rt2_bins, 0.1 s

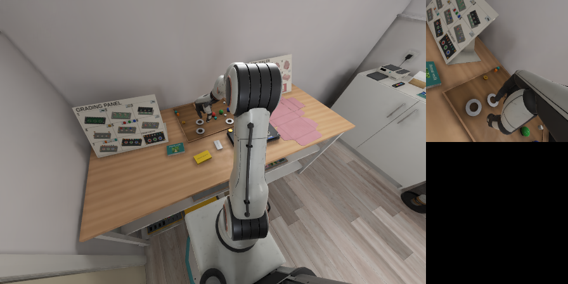R 680 -100 108, -2 0 -100, 92 40 -2, 23, tips 21 35 176, 22 98 178, 9 62 106, -14 57 94, -30 55 84. Base. Camera 12 126 732, 58 -25 -78, -40 -92 0

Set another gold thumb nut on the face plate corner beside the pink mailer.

0 141 141 128 128 128 127 212 128 128 128 128 128 128 128 128 128 128 128 128 128 128 128 128 128 128
